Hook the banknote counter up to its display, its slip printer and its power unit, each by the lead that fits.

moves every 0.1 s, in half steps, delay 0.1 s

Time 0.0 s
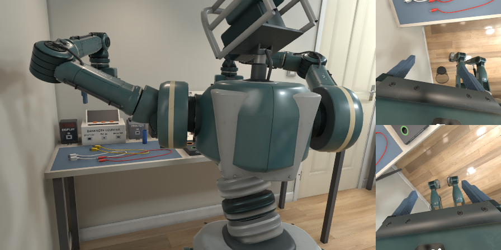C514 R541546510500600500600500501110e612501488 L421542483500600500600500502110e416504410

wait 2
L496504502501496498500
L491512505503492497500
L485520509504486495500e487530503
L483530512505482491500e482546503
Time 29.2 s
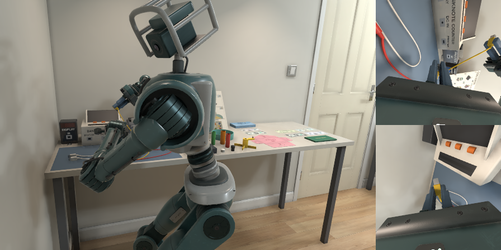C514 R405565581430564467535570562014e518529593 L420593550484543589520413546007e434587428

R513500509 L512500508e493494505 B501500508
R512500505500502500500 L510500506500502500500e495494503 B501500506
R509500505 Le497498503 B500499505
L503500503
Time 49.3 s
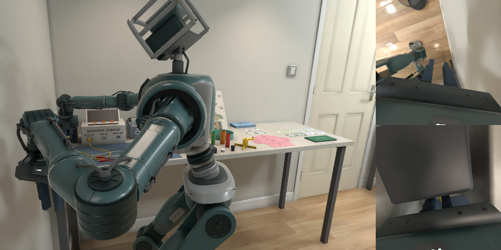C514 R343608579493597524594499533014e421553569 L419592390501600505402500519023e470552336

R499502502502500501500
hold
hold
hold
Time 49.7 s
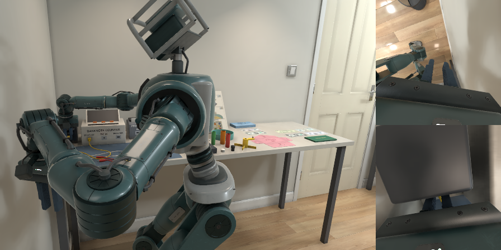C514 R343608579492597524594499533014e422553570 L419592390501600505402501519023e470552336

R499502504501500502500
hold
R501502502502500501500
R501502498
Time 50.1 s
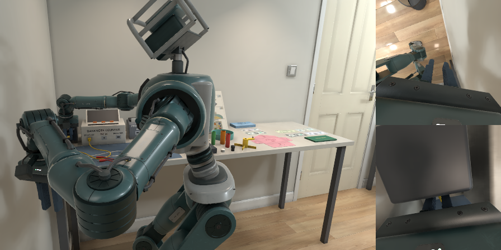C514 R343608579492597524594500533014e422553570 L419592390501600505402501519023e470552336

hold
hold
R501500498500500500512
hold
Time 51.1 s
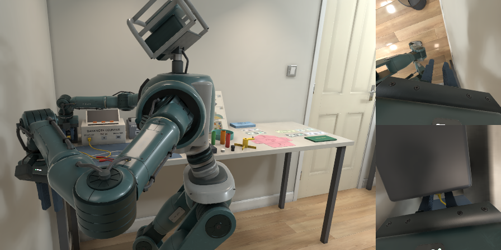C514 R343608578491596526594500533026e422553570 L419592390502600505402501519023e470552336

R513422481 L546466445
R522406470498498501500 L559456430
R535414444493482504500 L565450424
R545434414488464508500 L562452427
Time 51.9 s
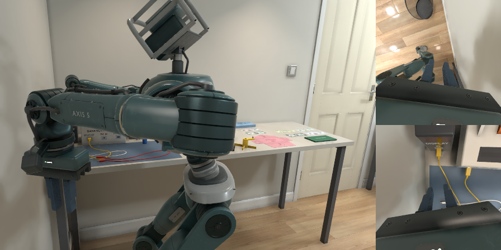C514 R356581554478597510579511560026e432547582 L438577368501600505402500519023e506520335

R556462381480448510500 L499500498
R554462382480448510500
R556462381479448508500
R556462381479448508500
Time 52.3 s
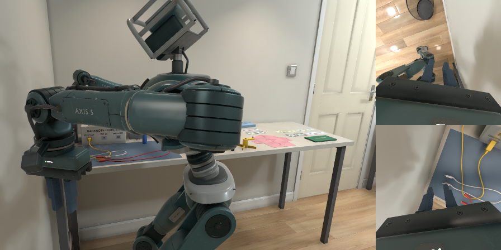C514 R368573529471595487551526582026e435547584 L438577367501600505402500519023e507519335

R558460380480448510500
R558460380480448510500
R556460387480450510500
R550466402484456509500
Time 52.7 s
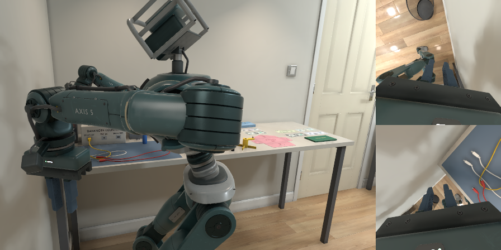C514 R380565504474589464515541590026e431548581 L439577367502600505402501519023e507519335

R539474426488466508500
R526482448491476505500
R513490475
hold
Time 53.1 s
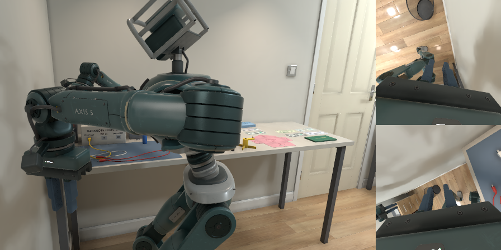C514 R388559487480584450489549586026e425549575 L438577367502600505402501519023e507519335

R500500500
hold
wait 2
B499500496
B497501485
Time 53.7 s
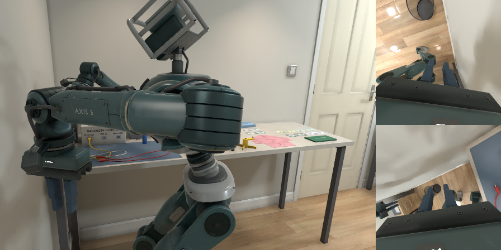C514 R389558486481584449488550586026e425549574 L438577367502600505402501519023e507519335

B494502469
B491503452
B489503441
B488503432
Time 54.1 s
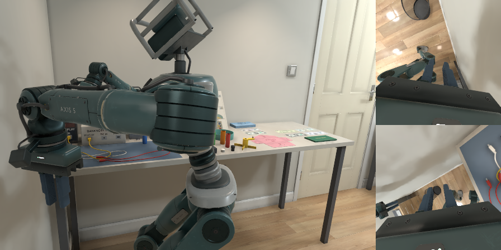C514 R394558497475584451498550587026e436549580 L431577373502600505404501529023e498519334

B487504430
B487504431
B489503437
B491503447
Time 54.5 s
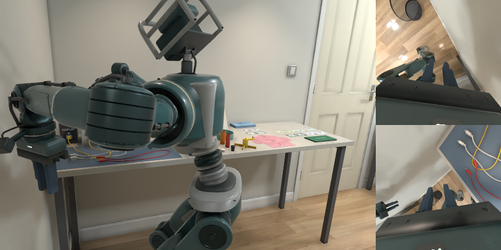C514 R408558516466584457515550585026e466549588 L419577387503600504412501548023e477519336

B493502462
B496501479
B499500490
B501497487
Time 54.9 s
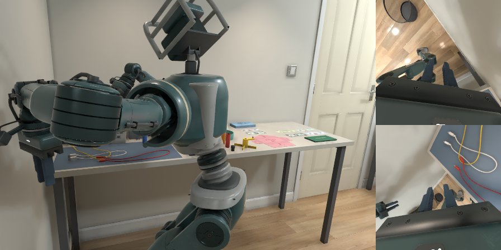C514 R416558524462584461524550583026e484549591 L414577395503600504418501557023e464519338

B501494472
B500491455
B500488441
B500486433
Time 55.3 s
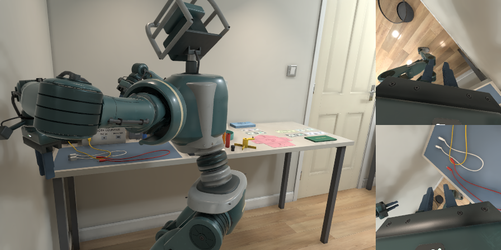C514 R423558536458584465532550581026e494549594 L409577407504600504423501564023e456519344

B500486430
B500487432
B500488437
B500490447
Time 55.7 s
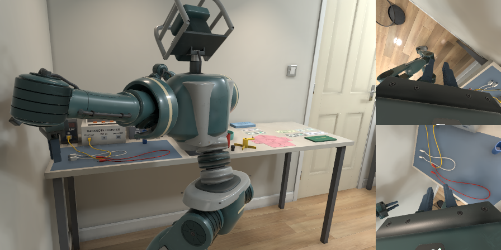C514 R442558557452584474547550573026e523549600 L401577434504600503438501578023e435519363

B500492461
B500495477
hold
hold
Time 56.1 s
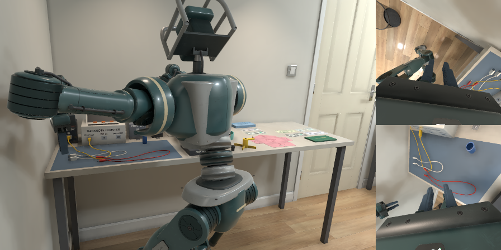C514 R453558566449584479555550567026e541549600 L400577448505600502446501584023e424519376

hold
hold
hold
B499498500
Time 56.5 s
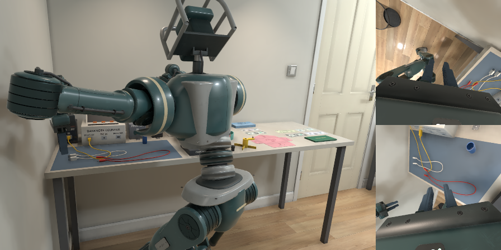C514 R452558566450584479554550568026e541549600 L400577448505600502446501584023e424519376

B495493502
B489485503
B486481504
B488482504
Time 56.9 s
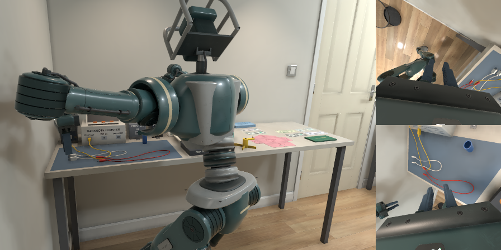C514 R457558566450584479554550568026e544549601 L405577448505600502446501584023e428519376

B494490502
hold
hold
hold
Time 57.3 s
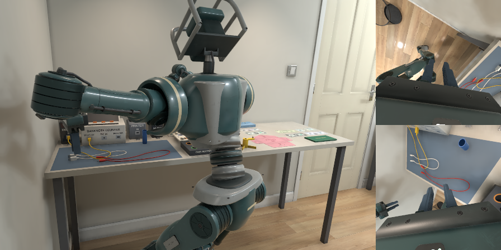C514 R461558567450584478554550568026e549549603 L410577449505600502445501584023e435519377

hold
hold
hold
L492504516502500501494
L479510536
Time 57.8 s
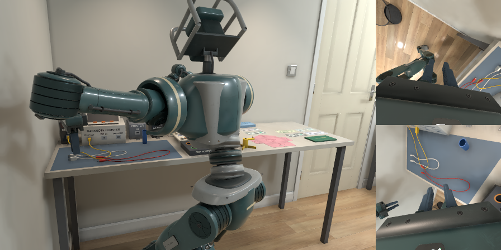C514 R460558567450584478554550568026e549549603 L409577448505600502445501584023e434519377

L464518560502502501500
L453524581504502502500
L446528594505502503500
L443528601505502503500
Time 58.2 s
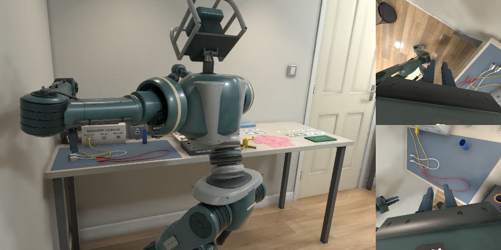C514 R460558567450584478554550568026e549549603 L402580460504600504446499584017e421534386

L442528603504504505500e442588607
L441530604506504505500e454564605
L441530604506504505500e464548603
L439528604506502505500
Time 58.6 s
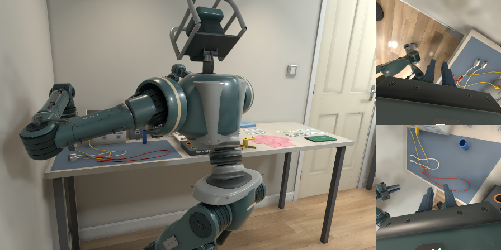C514 R460558567450584478554550568026e549549603 L390587482502600508448494585017e407553408

L438528605506502505500
L439530604506504505500
L440532602506504505500
L440534602507504504500
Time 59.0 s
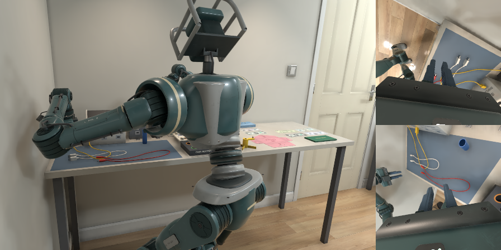C514 R460558567450584478554550568026e549550603 L378593504500599511450490586017e402560430

L446536591506502505500
L452538579504502505500
L463534557504502505500
L473524538
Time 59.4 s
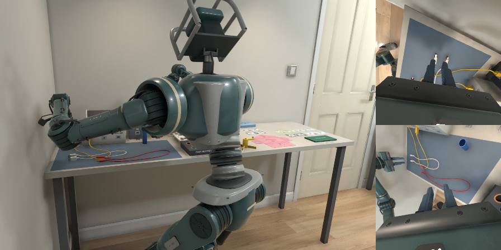C514 R460558567450584478554550568026e549550603 L367601524499599515452486586017e403561451

L484512517
hold
hold
L498500499
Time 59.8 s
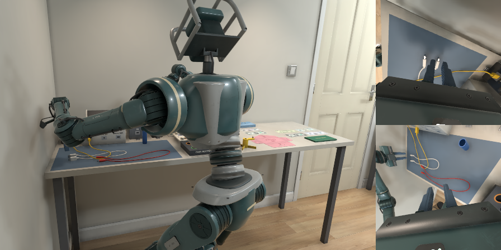C514 R460558567450584478554550568026e549550603 L363604529497599516452485587017e403561456

hold
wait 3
L498512504500502500500
L497526505
L499534506500502500500
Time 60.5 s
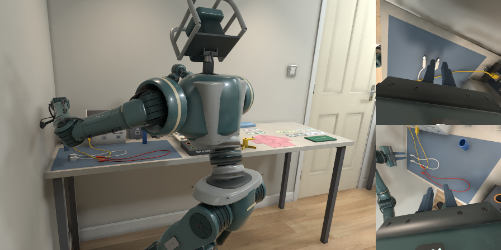C514 R461558567450584478554550568026e549550603 L363605529497599516453484587017e404561456

L498534508500502500500
L497532505
L498526504
L499514502
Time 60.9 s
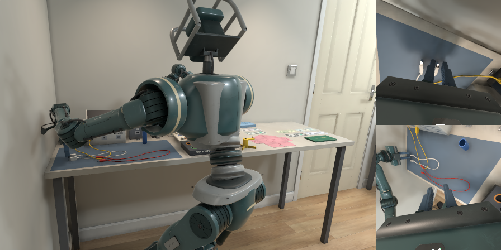C514 R460558567450584478554550568026e549550603 L362612530497599516454485587017e405564458

hold
hold
L500500500
L500504500
L500506500
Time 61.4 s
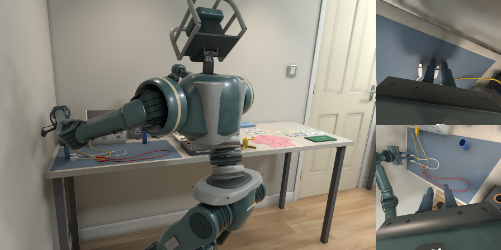C514 R460558567450584478554550568026e549550603 L362614530497599516454484587017e405564459

L499508502
L499508502
L500506500
L500500500
hold
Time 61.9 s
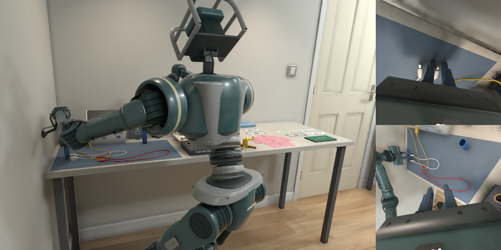C514 R461558567450584478554550568026e549550603 L362615530497599516454484587017e405565459

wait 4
L498500499501500498483
hold
L500500500
hold
